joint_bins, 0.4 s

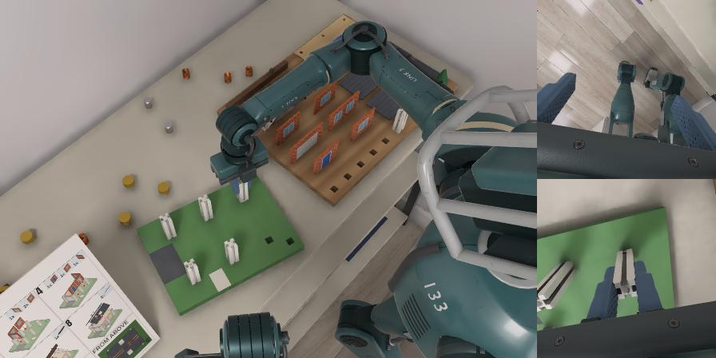R joints 85 52 -94 99 -94 83 97, 470 -253 78, -1 1 -100, -76 -65 0, 19. L joints 103 52 -79 123 -71 103 -106, 349 187 261, 0 0 -100, 0 -100 0, 110. Torso joints 370. Base. Camera 295 368 1114, 10 -53 -84, -98 -18 0

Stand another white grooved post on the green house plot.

126 128 127 127 127 126 128 80 128 128 128 128 128 128 128 255 128 128 128 128
